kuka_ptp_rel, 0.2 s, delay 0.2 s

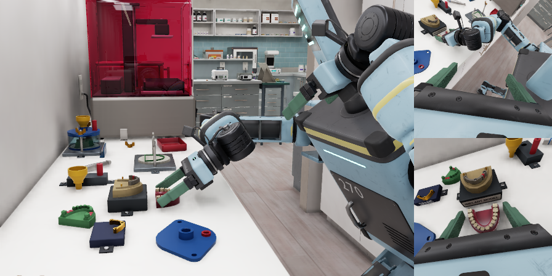R joints 125 22 -85 110 36 -96 -91, 615 -61 21, 82 -9 -56, -11 -99 -1, 86. L joints 125 46 -30 125 -60 86 28, 348 119 241, 15 -77 -62, -92 -34 19, 110. Torso joints 287. Base. Camera 750 818 334, -26 -94 -20, -96 27 0

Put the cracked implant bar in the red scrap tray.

R: PTP_REL {A1 2.69, A2 -0.31, A3 2.57, A4 -1.51, A5 3.15, A6 -0.90, A7 -2.59}
